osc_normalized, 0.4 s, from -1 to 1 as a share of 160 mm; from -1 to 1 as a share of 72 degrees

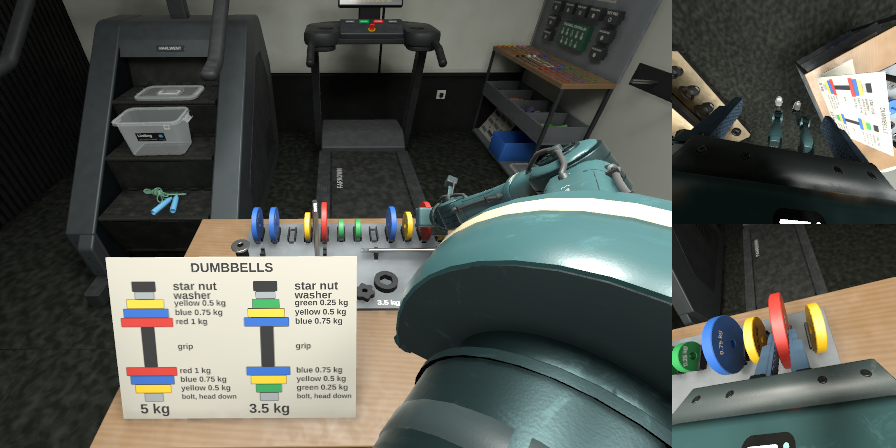R 369 -776 88, 49 -55 -67, -75 -66 0, 15. L 547 180 496, 0 0 -100, 0 -100 0, 110. Base. Head -49 39. Camera 86 -65 657, 51 -59 -63, -75 -66 0

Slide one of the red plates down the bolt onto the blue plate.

[0.000, 0.001, 0.060, 0.000, 0.000, 0.000, 1.00, 0.000, 0.000, 0.000, 0.000, 0.000, 0.000, -1.00, 0.000, 0.000, 0.000, 0.000, 0.000]
